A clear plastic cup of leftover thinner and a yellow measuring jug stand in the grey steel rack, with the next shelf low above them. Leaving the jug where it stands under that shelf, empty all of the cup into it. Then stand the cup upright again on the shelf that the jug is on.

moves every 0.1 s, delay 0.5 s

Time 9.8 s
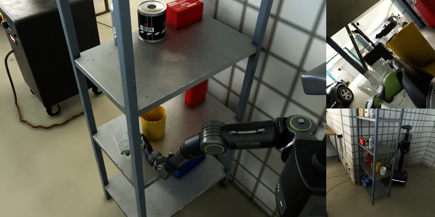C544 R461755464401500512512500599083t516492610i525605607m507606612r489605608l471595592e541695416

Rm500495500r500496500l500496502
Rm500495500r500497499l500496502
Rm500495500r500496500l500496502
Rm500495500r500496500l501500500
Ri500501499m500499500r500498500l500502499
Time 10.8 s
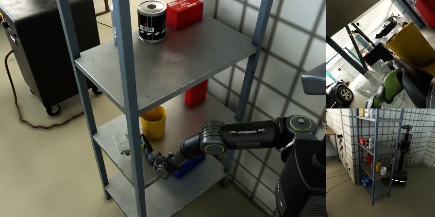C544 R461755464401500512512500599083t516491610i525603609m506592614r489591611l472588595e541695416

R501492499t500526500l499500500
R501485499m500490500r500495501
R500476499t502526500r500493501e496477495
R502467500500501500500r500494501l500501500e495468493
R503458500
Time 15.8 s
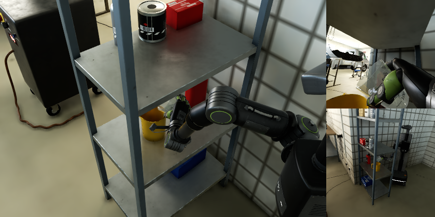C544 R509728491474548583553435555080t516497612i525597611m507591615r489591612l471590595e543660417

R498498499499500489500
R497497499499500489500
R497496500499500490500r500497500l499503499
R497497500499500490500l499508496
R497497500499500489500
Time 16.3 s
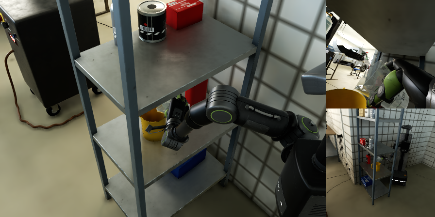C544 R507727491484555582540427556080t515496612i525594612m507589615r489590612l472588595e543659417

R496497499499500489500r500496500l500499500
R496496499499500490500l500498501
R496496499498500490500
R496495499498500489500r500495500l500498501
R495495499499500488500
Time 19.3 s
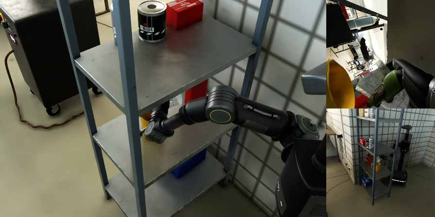C544 R498721492531556577477426563079t515496613i525593612m506589614r488589611l472588595e543661418

R503499499500500503500
R505500499501500507500
R509501498502500514500
R512504498502500519500
R514506498503500525500e500498497
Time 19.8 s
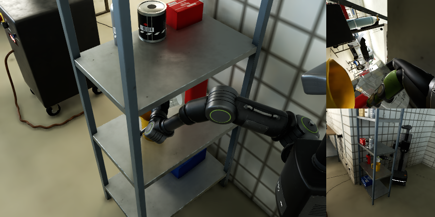C544 R498721492531556577477426563079t515496613i525593612m506589614r488589611l472588595e543661419

R516508498503500529500e500498496
R516508497504500531500
R514506497504500531500
R513505498504500531500
R512504498503500532500
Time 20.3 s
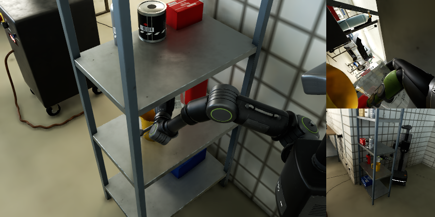C544 R501723492519559578493421562079t515496613i525593612m506589614r488589611l472589595e544659418

R512504498503501532500
R513505497503501532500
R516511497504500532500
R520515497504500532500
R523513496503499530500
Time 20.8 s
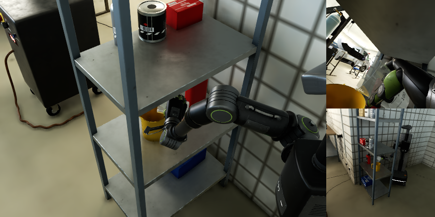C544 R507727491487556582534425557079t515496613i525593612m506589614r488589611l471589595e543659417

R523503494503498529500e499500495
R510481491502494524500
R494461487501490520500
R479452484500486516500
R471455483499484514500
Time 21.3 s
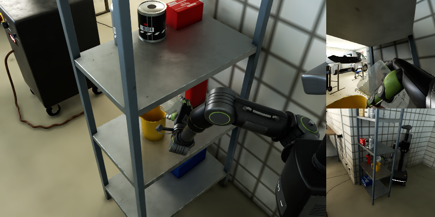C544 R514731490461537585569451553079t515496613i525593612m506589614r488589611l471589595e543662418

R462462482499482512500
R458469481499480511500
R453478480498479509500
R451486479497478508500
R449498479497478507500
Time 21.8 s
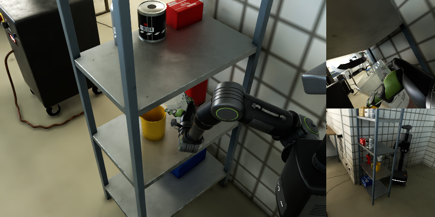C544 R512718485438518577573477564079t515496613i525593612m506589614r488589611l471589595e546652413

R450510480497478506500
R454524482497480505500e484527502
R459533485497482504500
R467541487498486503500
R474545490499489502500
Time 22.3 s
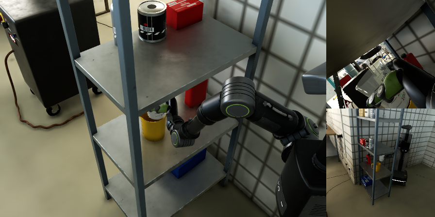C544 R489706475414508550550491586079t515496613i525593612m506589614r488589611l471589595e550644408

R482546492499492501500
R487544495499493500500
R492541496499495500500
R495539497500497500500
R497535498500498500500
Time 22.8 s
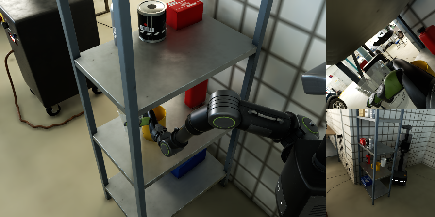C544 R468720467403502523523498597079t515496613i525593612m506589614r488589611l471589595e543657410

R498531498
R499525499
R501522499
R501517499
R501514499
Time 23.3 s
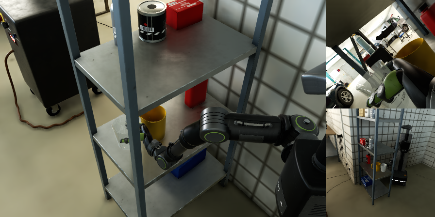C544 R462741464401501513513499599079t515496613i525593612m506589614r488589611l471589595e539677414

R500509499
R501507499
hold
R501500500500499500500
hold
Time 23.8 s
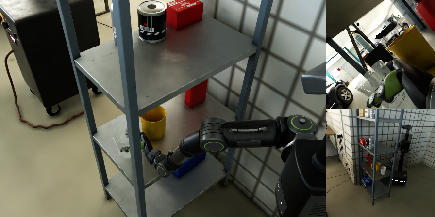C544 R461753464401501513513499599079t515496613i525593612m506589614r488589611l471589595e540691416

hold
hold
Rt500518502i500493501m500494500r500498500l500501500
R501499499t499500500i500499500m500499500r500499500l499500500
Rt500499500i500501500m500501500r500501500l500501500
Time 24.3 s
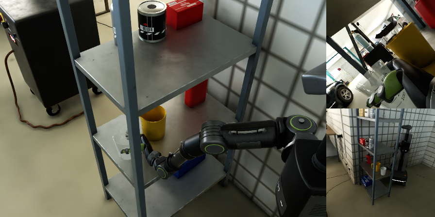C544 R461755464401501512512499599079t515496613i525593612m506589614r488589611l471589595e541695416

Rt500499500i500501500m500501500r500502500
Rt500500499i500502499m500502500r500503500l500503499
Rt500500499m500502500r500503500l500503498
Rt500495495i500508496m500514499r500511499l498511494
Rt501489494i500516491m500518495r500520493l497515491
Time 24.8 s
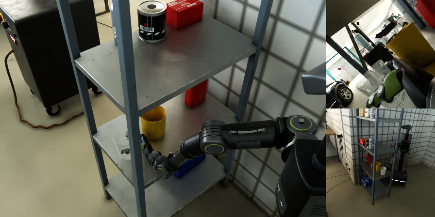C544 R461755464401501512512500599082t515494612i525594611m506590614r488589611l471588595e541694416

Rt501489494i500523485m500523490r500521490l496518487
Rt501492497i500516489r500514491
Rt500496499i500508494
Rt499497500i500501500m500503498r500506496l499505496
Rr500505496l500503497
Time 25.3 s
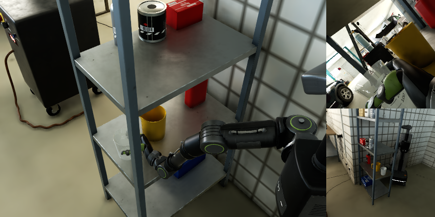C544 R461755464401501512512500599083t515489609i525598610m507599614r488598611l471593593e541694416

R501499499i500498501r500504496l500503497
R502499499
R503499499r500499499
R502496499r500503497
R501493499r500499499
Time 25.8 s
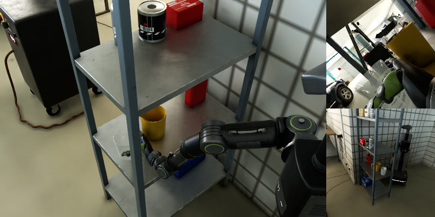C544 R461755464401501512512500599083t516482607i525617599m507617605r489614604l468608583e541694416

R501490499r500505496
R502489499r500504496
R504485498r500505496e497484494
R507478497r500504496
R510469494500500501500r500503497
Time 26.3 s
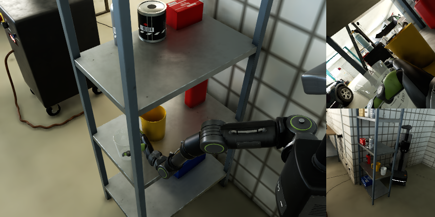C544 R462755464401501512512500599083t516482607i525615600m507617605r489613604l468610580e541694416

R512461492r500502497
R512454489
R513448487
R513446485e511450483
R513445486r500503496
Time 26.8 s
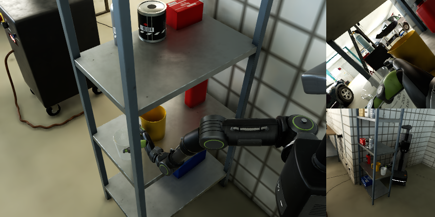C544 R464747463401501512512499599083t516482607i525615600m507617605r489614604l468610580e539686414

R512448489r500502497
R511455493500500501500r500503497
R508465496r500502498
R505476498
R503486499
